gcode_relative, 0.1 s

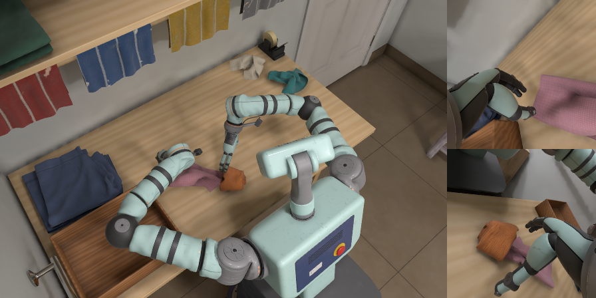R 457 -26 912, 5 -7 -100, -50 86 -9, 81, tips 13 -23 97, 18 101 97, 3 102 98. L 566 173 891, -1 0 -100, -98 -18 1, 32, tips 13 -17 105, 18 -61 105, 3 -61 105. Base. Camera -108 453 2052, 44 -35 -83, -60 -80 2

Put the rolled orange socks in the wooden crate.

T1 G91 G1 X-5.4 Y2.8 Z-2.8 A-0.4 B-0.8 C0.8 S80.6
T2 G91 G1 X3.5 Y-1.1 Z-4.2 A0.0 B0.2 C4.1 S32.1
